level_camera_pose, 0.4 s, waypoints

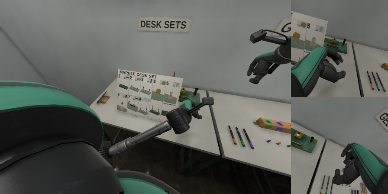R 445 238 359, 1 100 -1, 50 0 87, 26, tips 16 18 107, 16 76 108, 6 43 75, -10 40 66, -22 39 60. L 246 379 288, 77 64 6, 8 0 -100, 26, tips 15 -26 125, 24 -67 126, 6 -67 125, -10 -40 66, -22 -40 59. Base. Head 35 42. Camera 573, -1 69 73, 100 1 0
R611559340501600499550500587026t500500500i500500500m500500500r500500500l500500500 L562595322577564506508500400026t500500500i500500500m500500500r500500500l500500500 B500500500 E500500

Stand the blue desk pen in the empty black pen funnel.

R612560340500600499550501587027m500500499r500499499 L562595322576564506508500400027r500499499l501500500 B492539497 E500499
